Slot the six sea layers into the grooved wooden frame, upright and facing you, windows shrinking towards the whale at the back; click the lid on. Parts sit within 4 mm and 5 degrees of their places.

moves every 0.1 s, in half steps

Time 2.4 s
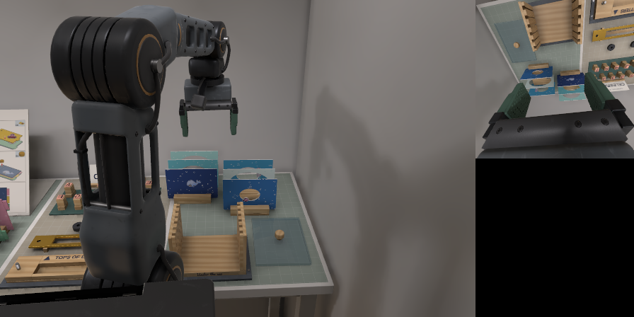C529 R484586435500600499400500490094e465526353

hold
B504500500
B512500500
B516500500
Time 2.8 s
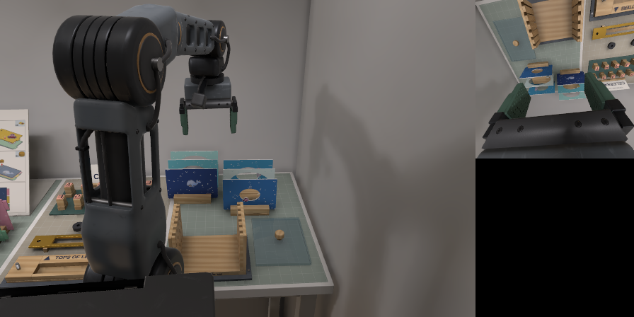C529 R484585437500600499400500490094e465526355

B512500500
hold
hold
hold
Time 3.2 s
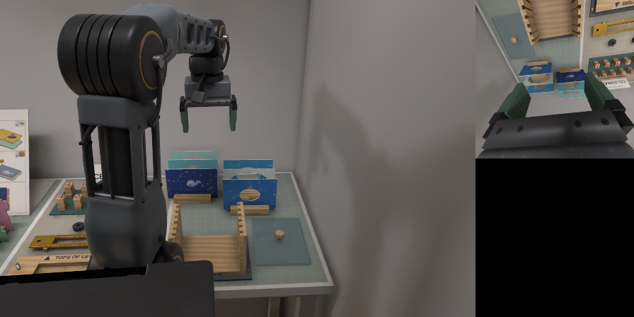C529 R484586440500600499400500490094e465526358

hold
R490520522500488500460
R479540543500474500460
R473552558500452500460
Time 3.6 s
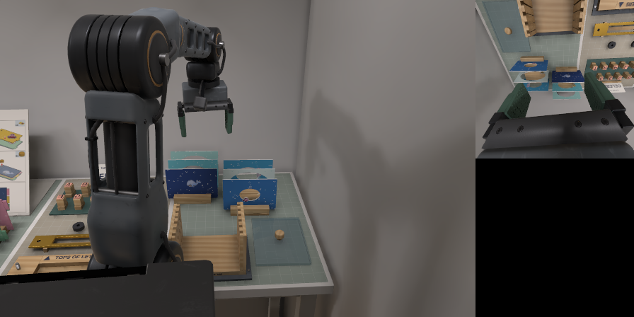C529 R481590445500600499402500481094e465527363

R471554557500434500500
R472552556501426498500
R472550556501424498460
R473550554502422501460
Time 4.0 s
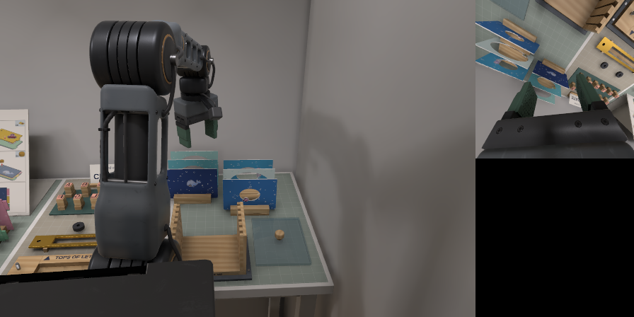C529 R474603459501600499431500428065e466531376

R475550555502424501460
R475550555500424500460
R473552554500426500460
R475558550502434501464
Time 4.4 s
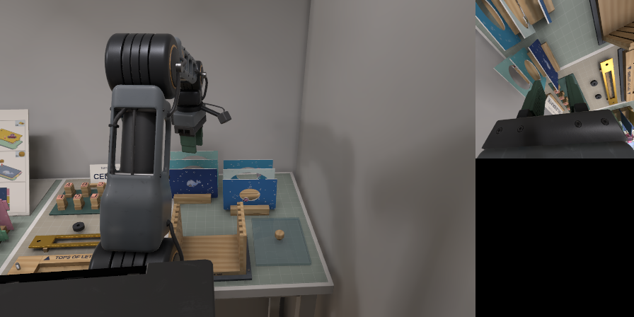C529 R469615470500600499481499402033e465537389

R479562543502444501500
R485560530503466499500
R490550517501488498500
R497528505500498500500
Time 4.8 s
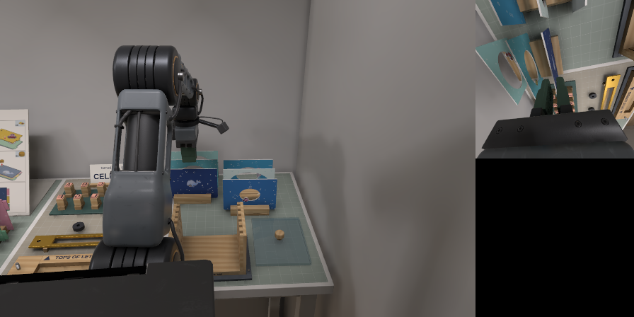C529 R466626476501600500502500400011e464543398

R502510501
hold
hold
R501512503
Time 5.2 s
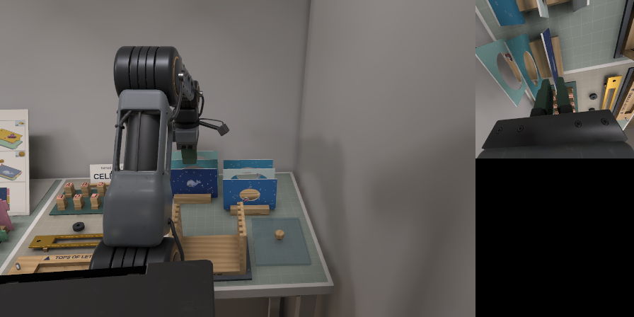C529 R466627476500600500502500400011e464543398

R502528501
R502540501
R500542500
R500534500
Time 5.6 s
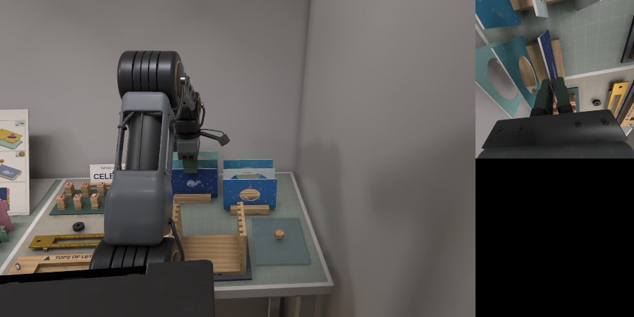C529 R466635476500600500502500400011e464545401

R500522500
R500512500
hold
hold
hold
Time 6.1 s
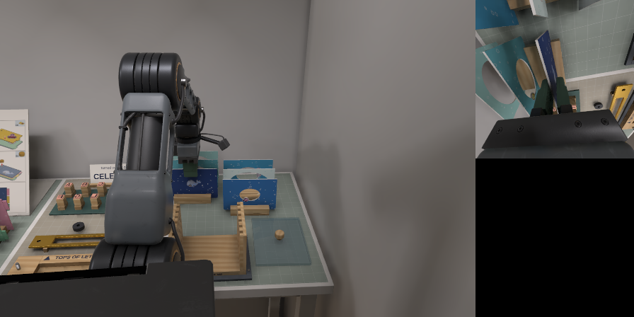C529 R466638476500600500502500400011e464546402

R500498500500498500490
hold
R500500500
hold
